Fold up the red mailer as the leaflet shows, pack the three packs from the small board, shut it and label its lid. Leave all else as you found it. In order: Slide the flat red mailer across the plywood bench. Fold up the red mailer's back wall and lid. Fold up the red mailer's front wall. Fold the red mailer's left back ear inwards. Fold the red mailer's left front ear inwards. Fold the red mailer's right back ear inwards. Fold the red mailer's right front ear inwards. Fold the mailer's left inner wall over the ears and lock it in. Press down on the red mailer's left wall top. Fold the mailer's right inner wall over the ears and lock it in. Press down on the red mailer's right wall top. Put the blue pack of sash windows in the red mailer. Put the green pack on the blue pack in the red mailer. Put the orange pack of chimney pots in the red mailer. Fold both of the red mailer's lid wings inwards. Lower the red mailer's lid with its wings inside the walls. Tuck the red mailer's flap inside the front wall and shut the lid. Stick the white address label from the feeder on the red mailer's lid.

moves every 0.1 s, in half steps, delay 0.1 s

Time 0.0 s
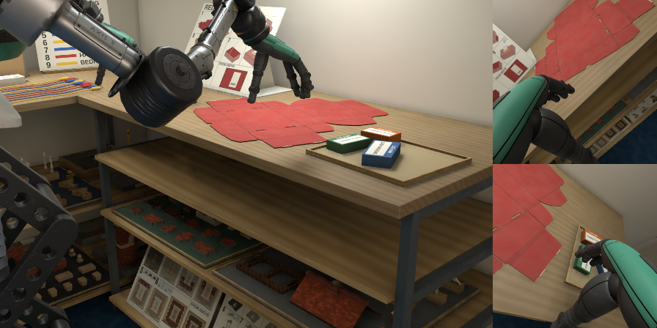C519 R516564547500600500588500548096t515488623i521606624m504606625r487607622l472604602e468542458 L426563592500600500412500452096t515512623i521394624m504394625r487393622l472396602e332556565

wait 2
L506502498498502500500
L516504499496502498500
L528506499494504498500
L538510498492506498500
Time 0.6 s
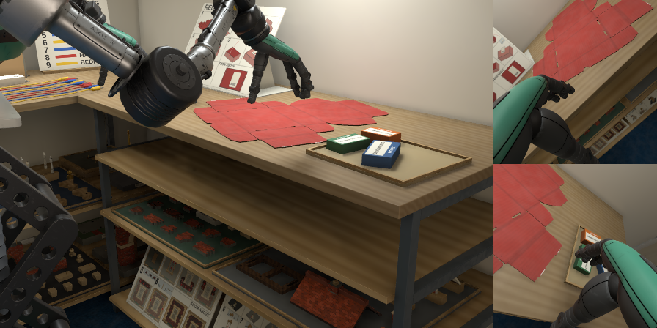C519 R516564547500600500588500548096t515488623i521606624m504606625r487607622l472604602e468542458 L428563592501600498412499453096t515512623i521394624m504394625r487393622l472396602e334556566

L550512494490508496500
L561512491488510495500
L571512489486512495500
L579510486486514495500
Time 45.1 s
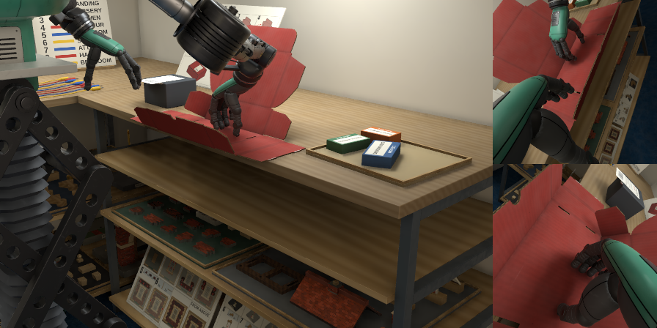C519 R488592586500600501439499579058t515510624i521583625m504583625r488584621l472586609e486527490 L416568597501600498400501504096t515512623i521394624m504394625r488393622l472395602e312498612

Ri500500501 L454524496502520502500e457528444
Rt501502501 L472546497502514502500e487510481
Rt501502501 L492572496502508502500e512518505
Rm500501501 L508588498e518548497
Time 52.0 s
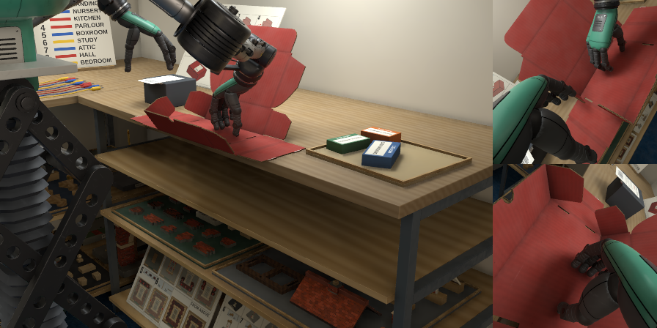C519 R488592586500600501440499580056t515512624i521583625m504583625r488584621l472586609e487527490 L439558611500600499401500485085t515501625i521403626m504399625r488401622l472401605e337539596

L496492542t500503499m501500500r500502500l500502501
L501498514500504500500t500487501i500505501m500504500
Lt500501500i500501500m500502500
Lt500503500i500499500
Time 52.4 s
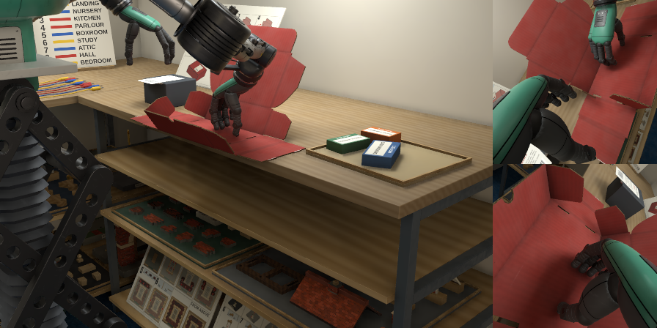C519 R488592586500600501440499580056t515512624i521583625m504583625r488584621l472586609e487527490 L437556618501600500400501496077t515496625i521406626m504403625r488403622l472402606e336535602

hold
L502502500
L502504500
hold
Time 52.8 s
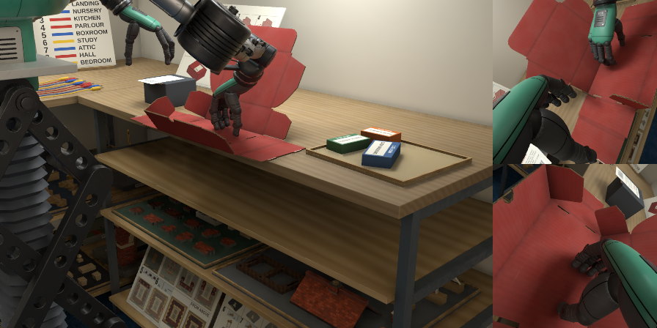C519 R488592586500600501439499580056t515512624i521583625m504583625r488584621l472586609e487527490 L437556618501600500400501496084t515503625i521404626m504404625r488403622l472402606e336535602

hold
hold
R502482494i500499500
R502446494t500498500i500501500r500501500l500501500
R502416502t500493500i500506500m500506500r500506500l501505500
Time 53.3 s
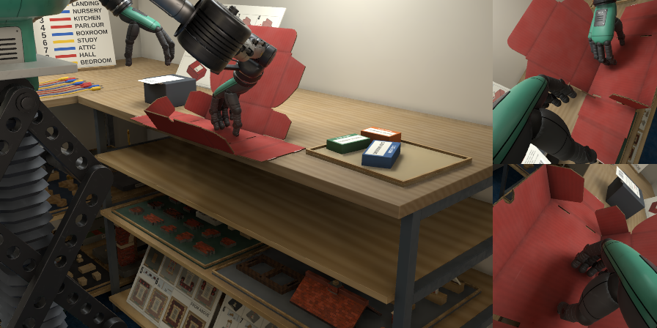C519 R488591586500600500439500580056t515512624i521583625m504583625r488584621l472586609e487526489 L438557618501600500400501496084t515503625i521404626m504404625r488403622l472402606e336535602

R500412500t500497500i500503500m500502500r500502500l501502500e525468487
R498410498t500493500i500506500m500506500r500506500l501502500
R502414496500502500500t500498500i500502500m500502500r500502500 L504500496500504500500t500499500i500502500m500502500r500502500l500502501
R517432487500506500500t500493500i500507500m500507500r500507500l499506498 L516504493500510500500t500498500i500501500m500501500
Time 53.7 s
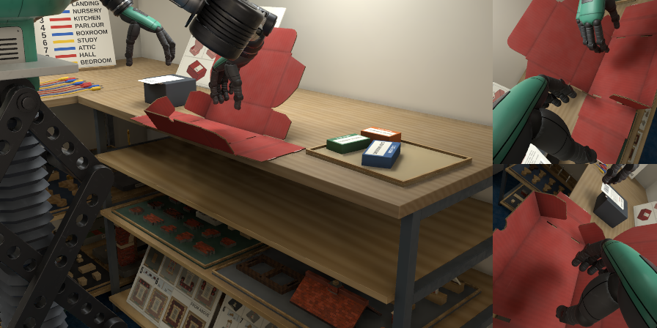C519 R488573586500600500440500580065t515507624i521587625m504587625r488588622l473589609e492521486 L438556618501600500400500496084t515503625i521404626m504404625r488403622l472402606e336535602

R533452476500512502500t500498500i500502500m500502500r500502500l499503499 L531506487500518500500t500488501i500506501m500503500r500504500l500503501
R556476459500522502500t500493500i500506500m500506500r500506500l499506497 L547508478500528500500t500498500i500503500m500503500l500502501
R573492444500528500500t500498500i500502500m500502500r500502500l500502499 L559510473500536500500t500497500m500502500r500504500l500503501
R579504436498530500500t500493500i500507500m500507500r500507500l500506497 L566510469500542500500t501487500i500507500m500505500
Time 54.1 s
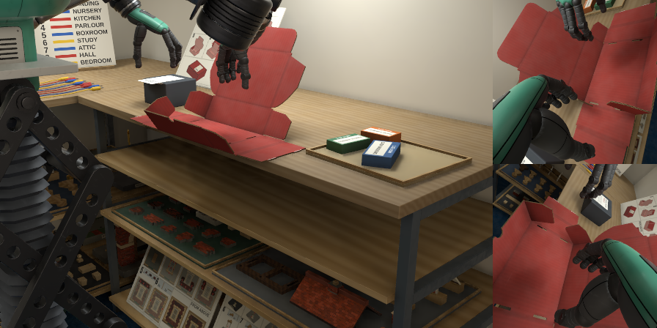C519 R495562581500600500447500585076t515501624i521593626m504592625r488593622l472594608e495517480 L444558616500600499400500509073t515496625i521409626m504407625r488407622l472406607e342536604

R579504436498532500500t500498500i500502500m500503500r500502500l500503499 L568510467500542500500t500499499i500502500r500504500l500504501
R579506438500532500500t500493500i500506500m500507500r500507500l500505498 L568512467500542498500t500501499i500503500m500505500r500504500l500503501
R581504438500532500500t500497500i500502500m500503500r500503500l500502499e503480444 L568512469500542498500t500500499i500501500m500502500r500505500l500505501
R581506438500532500500t500494499i500506499m500507500r500507500l500504498 L568512469500542498500t501485499i500508499m500504499
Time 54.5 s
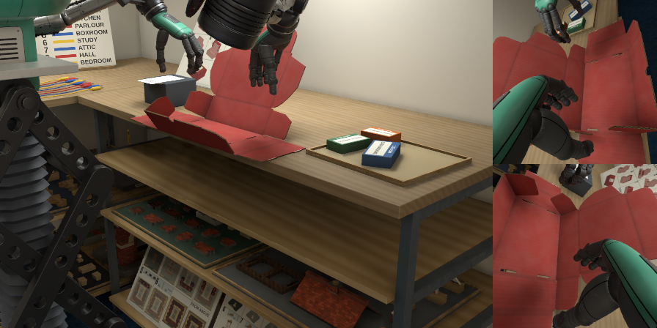C519 R512563567500600500468500595089t515495624i521599626m504599625r488599622l472599605e496515466 L458560609500600499408500539066t515493625i521412626m504412625r488411622l472410609e358536607

R577508442500530500500t500498499i500503499m500503500r500503500 L566514469500542500500t500497500i500502500m500504500r500504500l500503500
R566522455500524500500t500496499i500504499m500505500r500504500l500504498 L553532475500534500500t499500500i500499500m500501500
R553536475500516500500 L537552484500522498500t499505500i500499500m500502500
R536554500498508500500m500502500 L518576493500512498500i500502500
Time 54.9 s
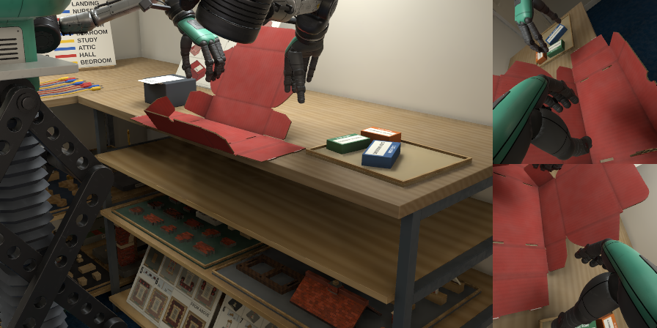C519 R528565555500600500489500599096t515490624i521604625m504604625r488605622l472603603e496512458 L472565602499600500423500564057t515487624i521416626m504415625r488416622l473414609e375534606

R521568517 L506592498i500502500m500502500
R515572525500500498500 L500600500
R513568525 L498596502
R499552528 L498572502
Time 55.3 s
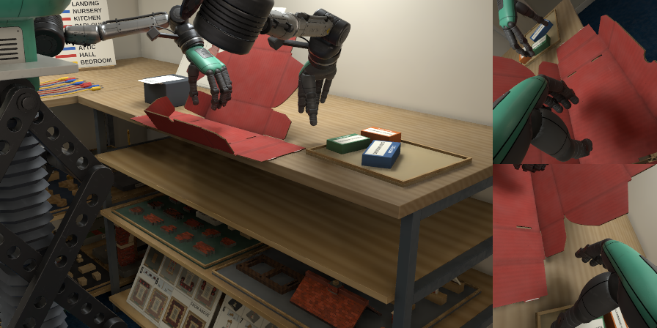C519 R534578557499600500493500600096t515488623i521606624m504606625r488607622l472604602e495517464 L474583602499600500427500569057t515489624i521417626m504417625r488417622l473414609e378536602

R480532531 L498544502
R468516532 L498526502
R464512530 L494524502
R477508521 L494526502
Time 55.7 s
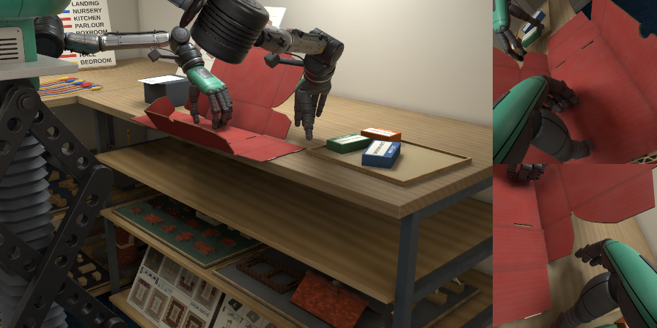C519 R532587563500600500493500600096t515488623i521606624m504606625r488607622l472604602e493521471 L474593602500600500427501568057t515490624i521418626m504417625r488417622l473414609e379538600

hold
hold
Li500499500
R500500500 Lt500499501
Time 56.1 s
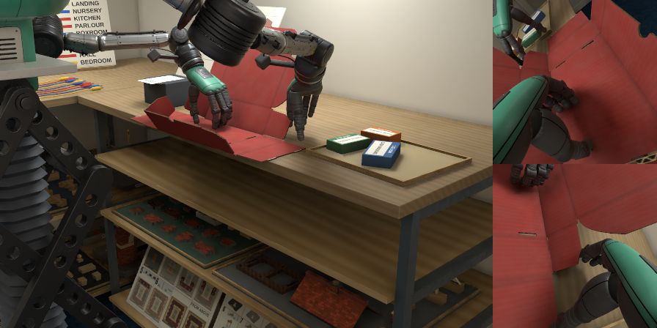C519 R528587566500600500493500600096t515488623i521606624m504606625r488607622l472604602e492522472 L474593602501600500427501568057t515490624i521418625m504417625r488417622l473414609e379538600

R485494485500504500500e504490468
R468488468500506500500 Lm500499501
R454488464500508502500
R447492471498508502500
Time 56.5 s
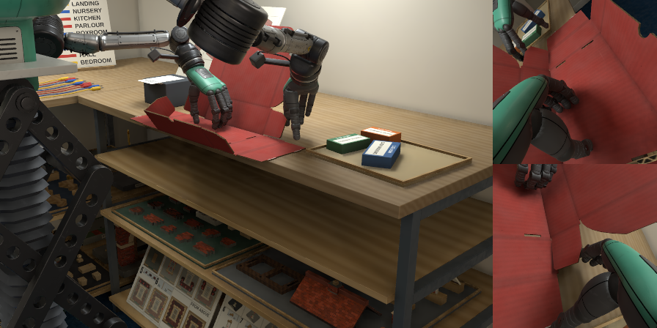C519 R525586562501600500495500600096t515488623i521606624m504606625r488607622l472604602e493520465 L474593602500600500427500568057t515490624i521417625m504417625r488417622l473414609e379538600

R443492485498508502500i501500500
R440494497500508504500
R441496509500510506500 Li499498500
R441500519500514508500 Lt500499500
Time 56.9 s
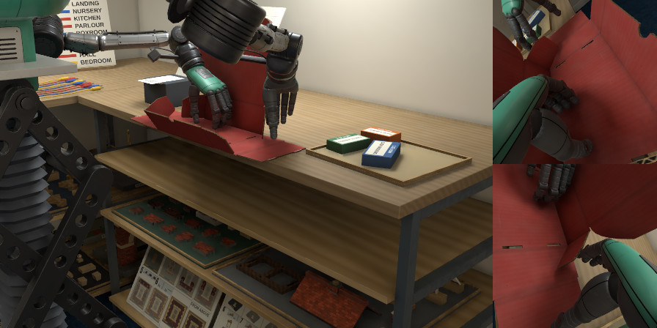C519 R513584558500600500502500600096t515488623i521605624m504606625r488607622l472604602e491518456 L474593602500600500427500568057t515490625i521418625m504418625r488417622l473414609e379538600

R444502529500526510500
R446504535502538508500i502503499 Ll499501501
R452504542502544508500 Lm499498501
R456508546502546508500
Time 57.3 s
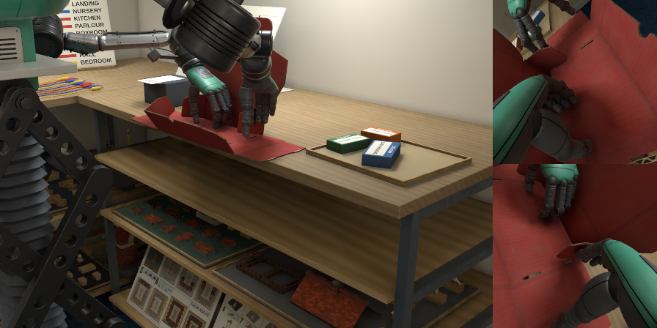C519 R500584563494600501521500598096t515488623i521604625m504606625r488607622l472604602e489522456 L474593602501600500427500568057t515490624i521417625m504418625r488417622l472414609e379538600

R465512550502546506500i501503499 Ll501500500
R475514551504544504500 Lm500498501
R484518549504540504500
R488516541502532504500i500502499
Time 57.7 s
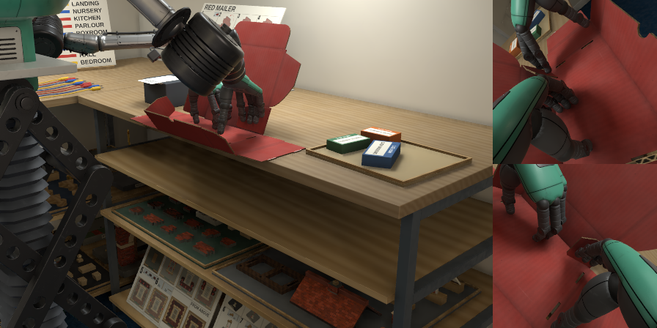C519 R492586572490599506551500586096t515488623i522606624m504606625r488607622l472604602e483532464 L474593602501600500427500568057t515489624i520417625m504417625r488417622l473415610e379538600

R481492513500520502500 Li500499501
R475464483i499501500
R483436471 Li501499500
R499420474i500501499e527472475
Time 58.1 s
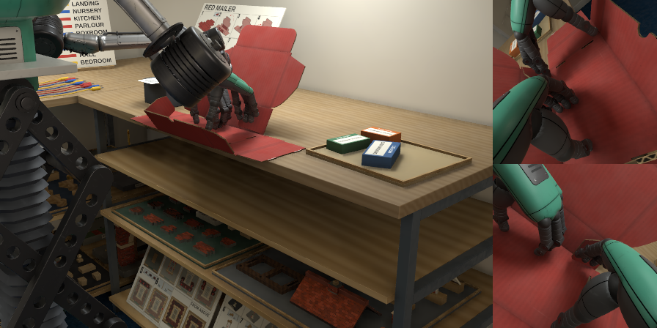C519 R487584575489599509565500576096t515488623i522605624m504606625r488607622l472604602e479536467 L474593602501600500427501568057t515489624i521417626m504417625r488417622l473415610e379538600

R503422472498494500500
R500436462498486500500i500499500
R493464442498476498500
R486490423496466496500 Lm499498501
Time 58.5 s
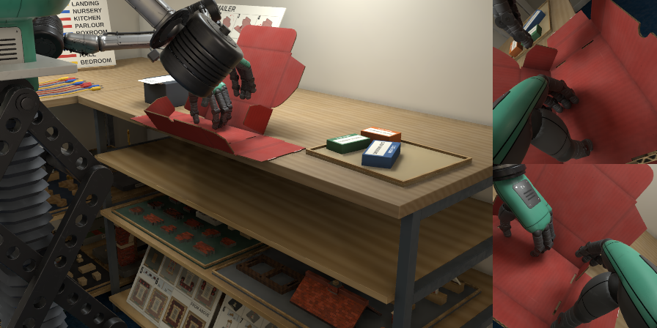C519 R486568568490599509561499579096t515488623i521606624m504606625r488607622l472604602e484530460 L474593602501600500427500568058t515489624i521417625m504417625r488417622l473415610e379538600

R480506411496462494500 Lt500499501
R478510409496460494500
R478512409496458494500
R478514409496458496500
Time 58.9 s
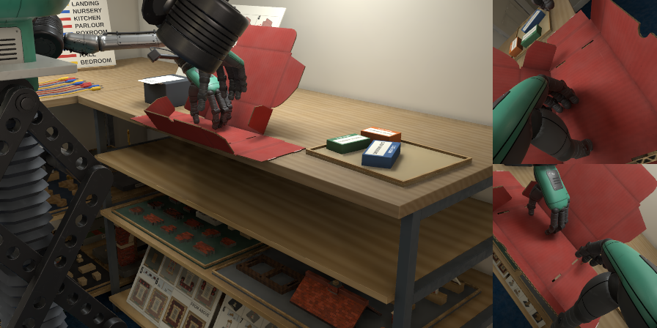C519 R482567550494600505539498592096t515488623i521606624m504606625r488607622l472604602e485517441 L474593602501600501427500568058t515489625i521417625m504417625r488417622l473415610e379538600

R479514407496460496500
R478514409496460496500 Lt500499500i499500500
R482520417498464494500
R483530433498468496500 Lm499497501
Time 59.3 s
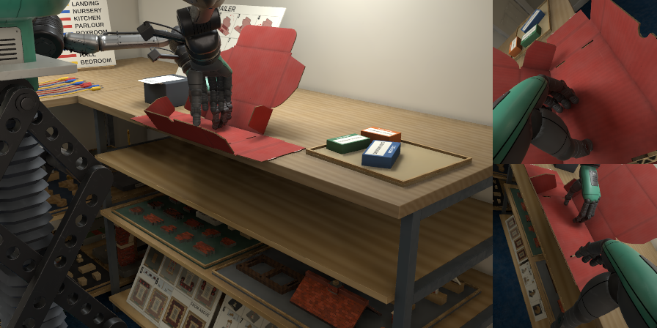C519 R477570530498600501510499600096t515488623i521606624m504606625r488607622l472604602e485494426 L474593602500600501427500568057t515489625i521417625m504417625r488417622l473415610e379538600

R486552461496478498500
R493574490498490500500
R494590508500496500500
R495588514 Lt501499500i500501501
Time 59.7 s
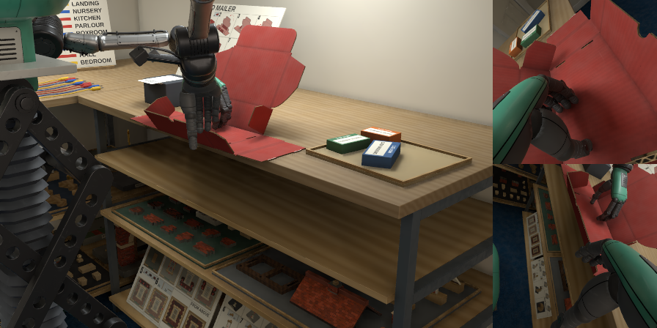C519 R474580521500600500494500600096t515488623i521606624m504606625r488607622l472604602e484490424 L474593602501600501427500568058t515489625i521417625m504417625r488417622l473415610e379538600

R497556512
hold
hold
Li500501500
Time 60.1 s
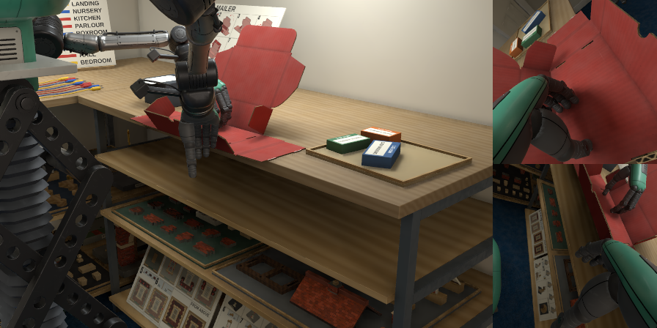C519 R473592522500600500493500600096t515488623i521606624m504606625r488607622l472604602e482501426 L474593602501600500427501569058t515489624i521417626m504417625r488417622l473415610e379538600

Lm500498501
hold
R513494511
R533484524 Li500501499
R546476534498502502500
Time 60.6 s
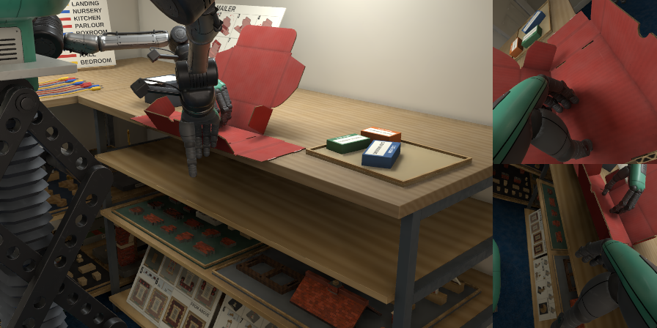C519 R474592523501600500493500600096t515488623i521606624m504606625r488607622l472604602e482501426 L474593602501600500427501568058t515489624i521417626m504417626r488417622l473415610e379538600

R552476539
R550478543500502500500l499501500
R548480544 Li500499501m500498501
R539482552500502500500
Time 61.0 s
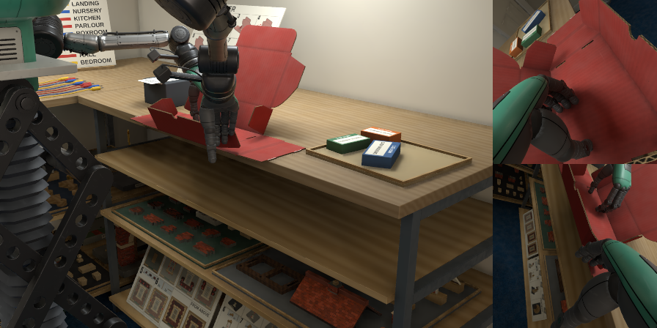C519 R483587530500600500494500600096t515488623i521606624m504606625r488607622l473603603e485504430 L474593602501600500427500568057t515490624i521418625m504417625r488417622l473415610e379538600

R531484560500504502500
R519486561500508504500 Li500499500
R505490558500512504500
R483496551500522502500m500502499
